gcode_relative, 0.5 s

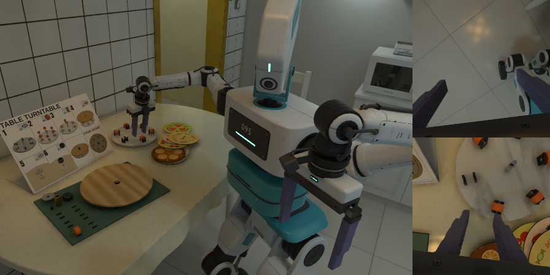R 262 -673 92, 6 -19 -98, -96 -28 0, 44. L 270 385 343, 0 0 -100, 0 -100 0, 128. Base. Camera 711 696 820, -46 -76 -47, -87 50 5

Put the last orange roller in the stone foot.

T1 G91 G1 X91.7 Y112.2 Z2.0 A0.1 B-0.1 C21.8 S43.9
